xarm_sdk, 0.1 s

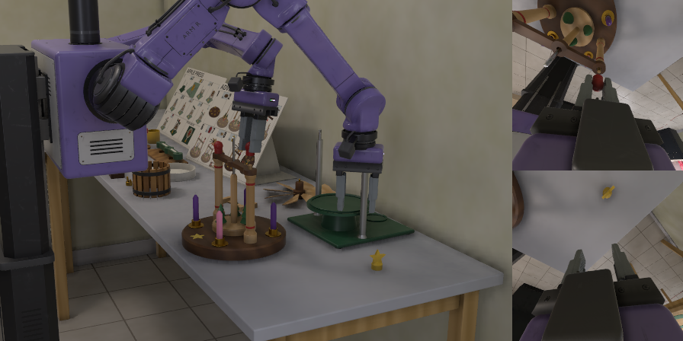R 499 -361 171, 0 0 -100, 79 -62 0, 52. L 372 -123 254, -16 -6 -98, 36 -93 0, 22. Base. Camera -245 -1464 591, 41 87 -26, 90 -43 0
right.set_servo_cartesian([499.1, -360.7, 171.0, 179.9, -0.1, 51.8])
right.set_gripper_position(467)
left.set_servo_cartesian([372.3, -123.3, 254.0, -179.7, 10.1, 21.2])
left.set_gripper_position(198)
base.move(0.0, 0.0, 0.0)

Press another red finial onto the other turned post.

right.set_servo_cartesian([499.1, -360.1, 171.6, 179.9, -0.1, 51.8])
left.set_servo_cartesian([372.7, -123.1, 245.6, -180.1, 10.0, 21.2])
left.set_gripper_position(0)
